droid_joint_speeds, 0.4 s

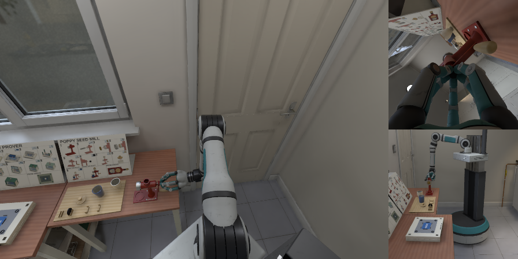R joints 38 72 105 84 79 100, 513 -42 865, 52 83 -19, -83 55 12, 14, tips 0 -14 147, 14 -4 147, 9 13 147, -9 13 147, -14 -4 146. Torso joints 778. Base. Camera 8 132 1731, 58 -47 -67, -63 -78 0

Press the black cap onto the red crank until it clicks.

[-0.08, 0.00, 0.01, 0.08, -0.01, 0.00, 1.00, 0.000, 0.000, 0.000, 0.000, 0.000, 0.000, 0.000, 0.000, 0.000, 0.000, 0.000, 0.000, 0.000, 0.000, 0.000, 0.000, 0.000, 0.000, -0.002]
